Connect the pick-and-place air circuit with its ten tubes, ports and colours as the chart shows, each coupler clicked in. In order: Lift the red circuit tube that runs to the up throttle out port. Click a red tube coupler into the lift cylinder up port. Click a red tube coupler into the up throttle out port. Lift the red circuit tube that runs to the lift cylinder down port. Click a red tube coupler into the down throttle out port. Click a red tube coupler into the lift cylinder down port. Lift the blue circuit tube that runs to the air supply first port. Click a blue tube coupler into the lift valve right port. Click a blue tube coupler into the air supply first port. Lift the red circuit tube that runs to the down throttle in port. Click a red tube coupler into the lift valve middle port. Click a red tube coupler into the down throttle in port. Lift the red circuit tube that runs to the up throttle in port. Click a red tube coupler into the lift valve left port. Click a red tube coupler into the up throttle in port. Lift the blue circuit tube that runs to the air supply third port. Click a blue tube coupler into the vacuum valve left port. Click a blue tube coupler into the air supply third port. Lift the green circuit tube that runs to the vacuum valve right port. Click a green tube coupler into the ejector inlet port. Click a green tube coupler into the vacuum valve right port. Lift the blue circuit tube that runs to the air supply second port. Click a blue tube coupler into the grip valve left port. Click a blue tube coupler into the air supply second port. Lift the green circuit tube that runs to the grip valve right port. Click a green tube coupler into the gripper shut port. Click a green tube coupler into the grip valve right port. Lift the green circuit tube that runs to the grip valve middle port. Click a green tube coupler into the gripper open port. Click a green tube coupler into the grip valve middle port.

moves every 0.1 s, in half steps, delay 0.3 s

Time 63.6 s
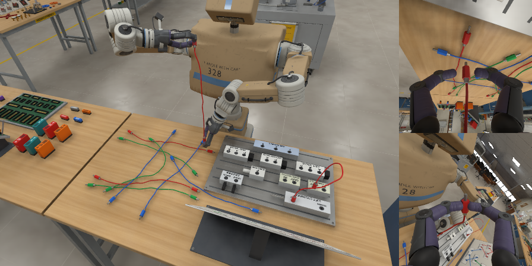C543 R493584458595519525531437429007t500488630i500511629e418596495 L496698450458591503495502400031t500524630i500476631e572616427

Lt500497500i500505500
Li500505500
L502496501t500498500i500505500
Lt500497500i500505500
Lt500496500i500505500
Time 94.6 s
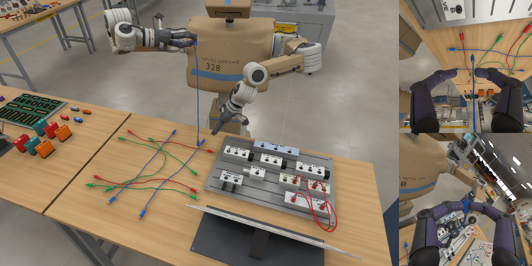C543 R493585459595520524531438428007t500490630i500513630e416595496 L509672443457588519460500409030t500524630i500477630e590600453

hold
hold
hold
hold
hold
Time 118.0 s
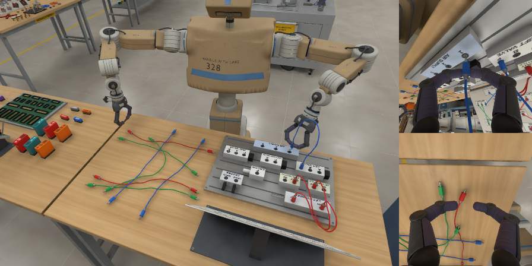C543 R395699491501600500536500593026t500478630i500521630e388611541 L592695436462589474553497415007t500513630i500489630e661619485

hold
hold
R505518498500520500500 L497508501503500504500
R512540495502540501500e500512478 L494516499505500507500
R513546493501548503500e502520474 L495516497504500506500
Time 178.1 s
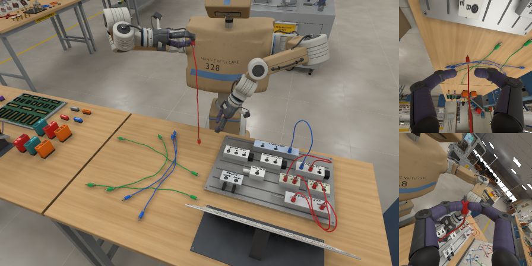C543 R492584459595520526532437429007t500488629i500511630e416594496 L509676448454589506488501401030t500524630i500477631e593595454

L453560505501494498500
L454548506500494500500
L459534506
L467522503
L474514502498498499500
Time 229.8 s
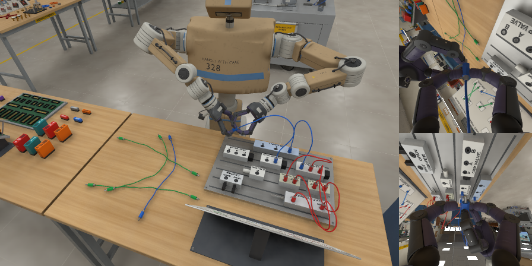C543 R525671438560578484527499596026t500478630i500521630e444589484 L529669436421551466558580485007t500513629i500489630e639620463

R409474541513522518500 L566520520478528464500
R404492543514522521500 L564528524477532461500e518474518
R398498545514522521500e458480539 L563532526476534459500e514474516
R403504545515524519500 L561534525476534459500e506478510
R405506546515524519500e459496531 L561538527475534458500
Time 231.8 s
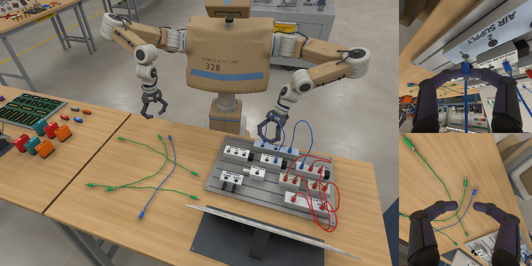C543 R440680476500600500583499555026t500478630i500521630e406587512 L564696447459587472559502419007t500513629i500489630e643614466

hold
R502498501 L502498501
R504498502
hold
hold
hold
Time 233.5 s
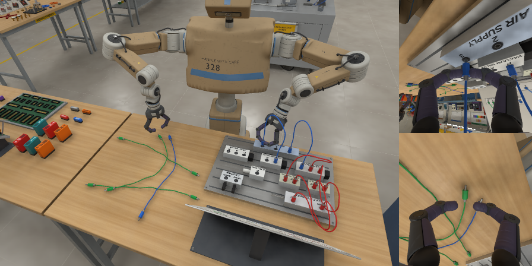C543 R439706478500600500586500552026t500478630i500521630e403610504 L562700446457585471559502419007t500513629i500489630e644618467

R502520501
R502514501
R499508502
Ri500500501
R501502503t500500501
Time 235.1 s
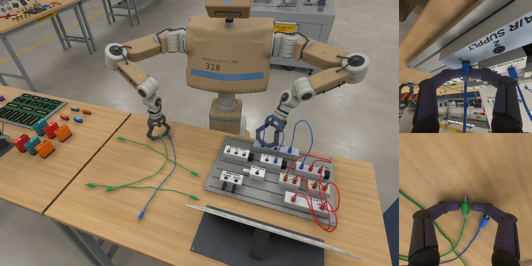C543 R439717478500600499586500551016t500484630i500516630e403616503 L562702446454583468559502419008t500513628i500489630e646621468

R501496503t500502499i500496498 L501510503
R501490503t500508495i500486492 L501504503501500498500
R501482503t500514490i500478484 L503500504
R501476503t500514490i500478484 L503496504t500485491i500525483
R502470501t500516491i500478486 L503494504
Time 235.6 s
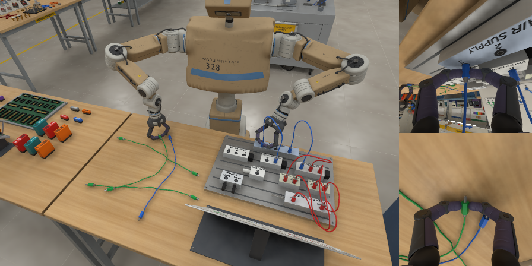C543 R439717478500600500586500551011t500485630i500513630e403616503 L562703446454583469559502419008t500513628i500489630e645622468

R501464503t500516490 L501494503
R501466503
R501482503i500477484
hold
hold
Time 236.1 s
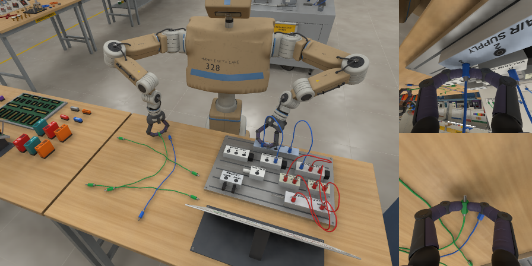C543 R439710478500600499586500551006t500487630i500510630e402612505 L562703446455584469559502419007t500513629i500489631e645621468

hold
R501472503 Lt500492495i500514492
R502444501503502499500 Lt500500499i500501500
R504420500511510492500 Lt500502500i500498500
R509406496519516485500e499450515 L504494502t500504500i500496500
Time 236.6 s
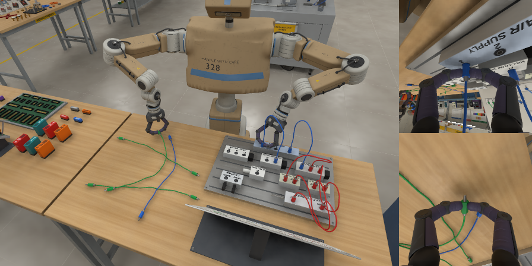C543 R439708478500600500586500551006t500487630i500510630e401610506 L562703446455584469559502419007t500513629i500489631e646621468

R518400491528524476500e511450505 L513476509t500510500i500489499
R531398487533528470500e523446494 L522456518500502500500t500509501i500487499
R545402483534530468500e532456481 L525434522501510498500t500505501i500491500
R555404481537532467500e540462471 L517416520499518497500t500501500i500497500
R560410479537532467500e543474464 L492406512500526496500
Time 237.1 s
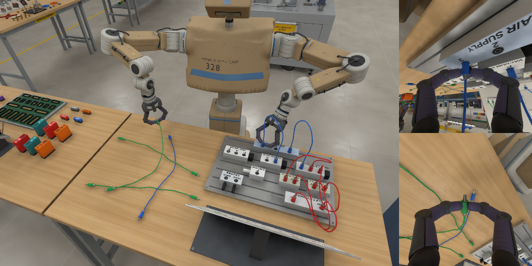C543 R442685477515598514591481537006t500487630i500510630e403597509 L564699447455584469559502419022t500521629i500482631e649618471

R565416475537532467500e543480464 L462406503501532494500i500501500
R567422474537532467500e540488466 L434418498503534495500
R569426475535532466500 L417436496503534495500
R573426477535532466500 L402456494500536496500
R572428478535532466500e503534481 L397476494500534496500
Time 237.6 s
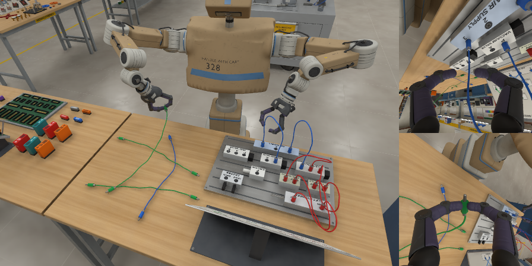C543 R458661471548581534586449499006t500487630i500510630e413590501 L562677450452585478541500409031t500524630i500477630e646603471

R574426478535532466500e489550486 L392488496500534496500
R572428478535532466500 L394494497499534497500
R571424480536532465500 L393496494499534497500
R563420483535532466500 L394492493498532499500t500500501e390492477
R545412487531530471500 L396490496496528500500e395492486
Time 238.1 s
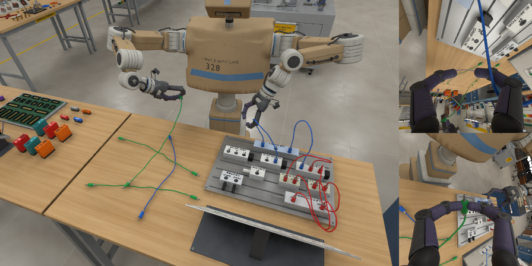C543 R479641464578551537563434458006t500487630i500510630e412601497 L535670448452588495510500400030t500524630i500477630e619596457

R526408493524524476500 L416498502493522496500e409494494
R513416497513514484500 L458510503496512495500
R512424499
R511438501501500498500
R508446502 L506498501
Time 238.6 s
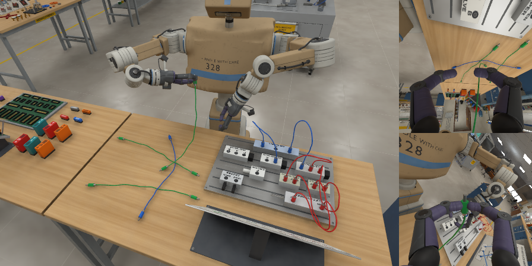C543 R491618459594522525533438429006t500487630i500510630e409617496 L511672448453588507487501401029t500523630i500477630e597596454

R501458503
R500466504
R503472504
R505476503
R505478503
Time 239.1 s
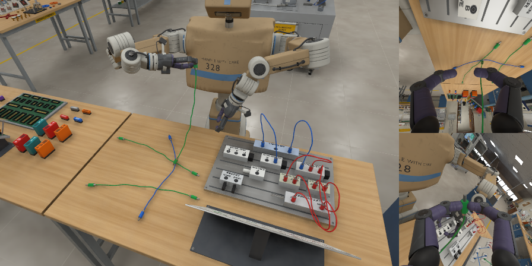C543 R492604459595520525532438429007t500487630i500510630e411609495 L511672447454588506486500401029t500523630i500477630e596596454

R503480504
R503480504
R503476504
R504470505
R504462505
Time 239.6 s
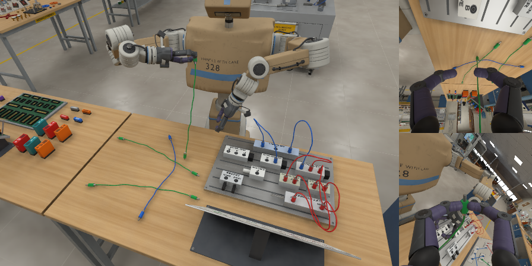C543 R492598459595520525532438429007t500487630i500510630e413605494 L511672447454588506486500401029t500523630i500477630e596596454

R504458505
R504458505
R504462505
R504468505
R503482504
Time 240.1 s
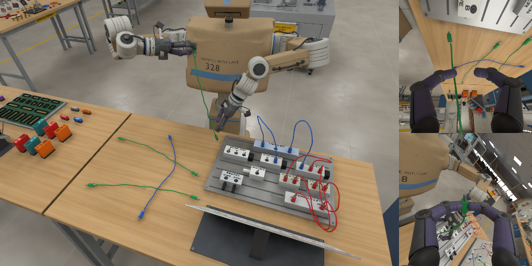C543 R492589459595520525532438429007t500487630i500510630e416598495 L511672447454588506486500401029t500523630i500477630e596596454

hold
hold
hold
hold
R504498506 L503498504
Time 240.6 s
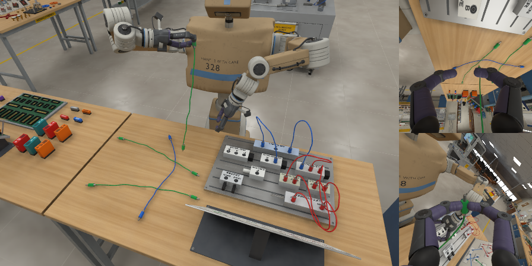C543 R492584458595520525532438429007t500487630i500510630e417594495 L511672447454588506486500401029t500523630i500477630e596596454

R507498508 L504498505
hold
hold
hold
hold
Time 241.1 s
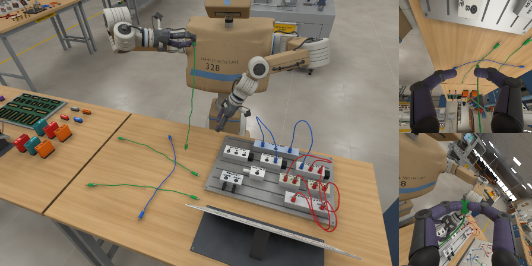C543 R493584459595520525532438429007t500487630i500510630e417594495 L511672448454588506486500401029t500523630i500477630e597596454

hold
hold
hold
hold
hold
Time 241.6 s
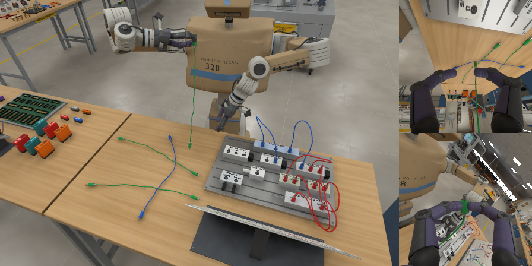C543 R493584459595520525532438429007t500487630i500510630e417594495 L511672448454588506486500401029t500523630i500477630e597596454

hold
hold
Rt500516488i500478484
hold
hold
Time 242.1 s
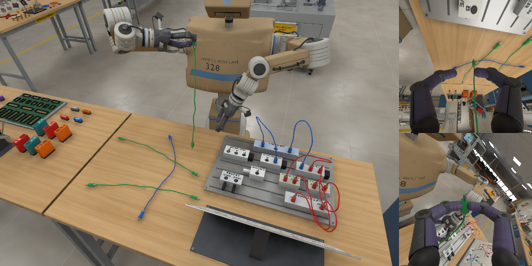C543 R493584459595520525532438429007t500487630i500510630e417594495 L511672448454588506486500401029t500523630i500477630e597596454

hold
hold
hold
hold
hold
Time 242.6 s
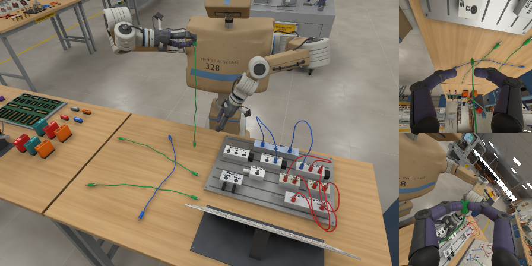C543 R493584459595520525532438429007t500487630i500510630e417594495 L511672448454588506486500401029t500523630i500477630e597596454

hold
hold
hold
hold
hold
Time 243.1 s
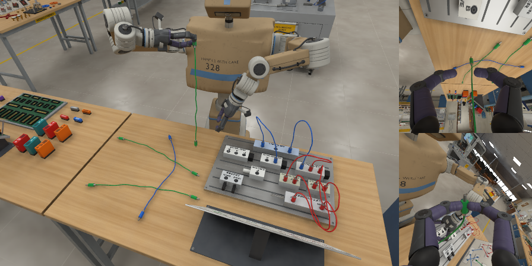C543 R493584459595520525532438429007t500487630i500510630e417594495 L511672448454588506486500401029t500523630i500477630e597596454

hold
hold
hold
hold
hold
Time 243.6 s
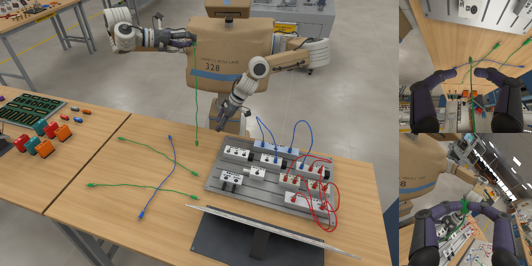C543 R493584459595520525532438429007t500487630i500510630e417594495 L511672448454588506486500401029t500523630i500477630e597596454

hold
hold
hold
hold
hold
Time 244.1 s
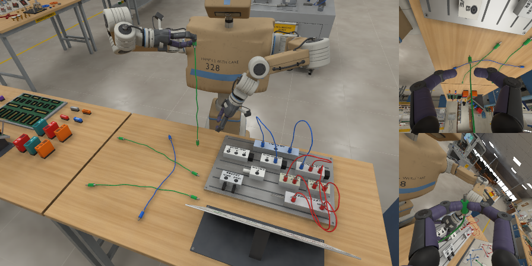C543 R493584459595520525532438429007t500487630i500510630e417594495 L511672448454588506486500401029t500523630i500477630e597596454

hold
hold
hold
hold
hold
hold
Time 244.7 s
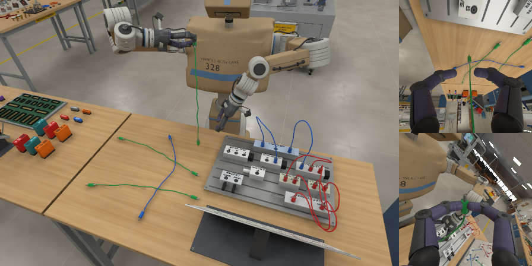C543 R493584459595520525532438429007t500487630i500510630e417594495 L511672448454588506486500401029t500523630i500477630e597596454

hold
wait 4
L491516500
L479538501
L467554499
L459564497502498501500
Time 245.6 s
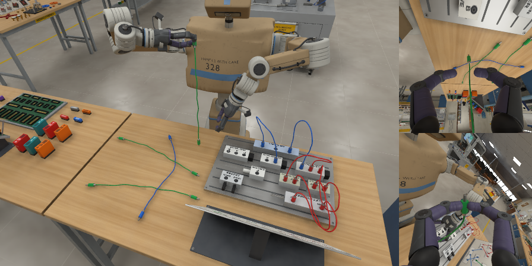C543 R493584459595520525532438429007t500487630i500510630e417594495 L511672448454588506486500401029t500523630i500477630e596597454

L453568500
L452564502
L453550503499498502500
L460534504
L466524505
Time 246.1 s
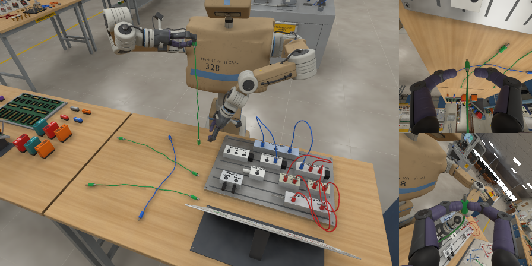C543 R493584459595520525532438429007t500487630i500510630e417594495 L500689447454588508486502401029t500523631i500477630e582609452

L475514505
L487504504
L496500503
hold
hold
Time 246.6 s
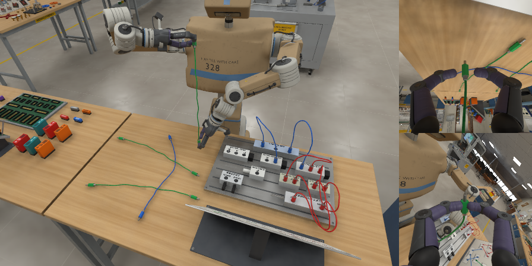C543 R492584459595520525532438429007t500487630i500510630e417594495 L490697448454588507487502401029t500523631i500477630e574615454

Lt500495499i500505500
hold
Lt500496500i500505500
Lt500498500i500505500
Lt500498500i500505500
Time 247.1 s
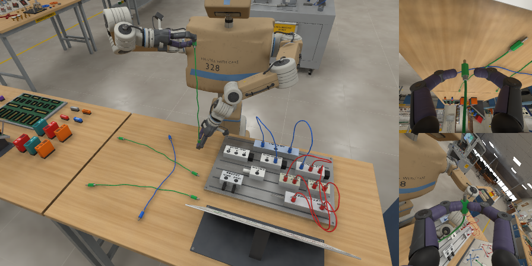C543 R493584459595520525532438429007t500487630i500510630e417594495 L490697448453588507487501401025t500521630i500479630e573615454

Lt500497500i500505500
Lt500497500i500505500
Lt500496500i500505500
Lt500496500i500505500
Lt500498498i500505497
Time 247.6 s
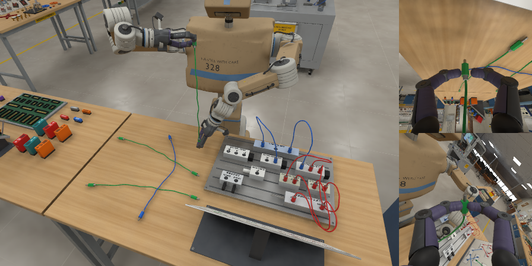C543 R492584459595520525532438429007t500487630i500510630e417594495 L490697448453588507487501401013t500516630i500486630e574615454

Lt500492494i500514490
Lt500487490i500522483
Lt500486490i500523483
Lt500485491i500524483
hold
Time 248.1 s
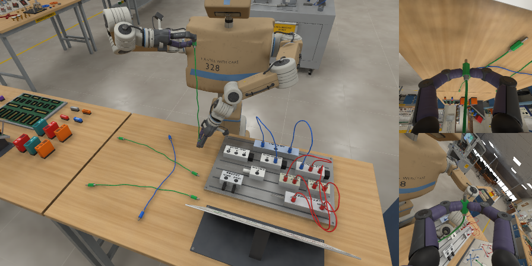C543 R492584459595520525532438429007t500487630i500510630e417594495 L490697448453588507487501401008t500514629i500489630e574615454

hold
Lt500485490
R504502505 L504494502500498500500
R505522503 L513478497502494496500
R506546501497500501500 L524462492505486494500
R507562495483492503500 L539464486507468490500
R508566488466482505500 L549476483508452484500e517476497
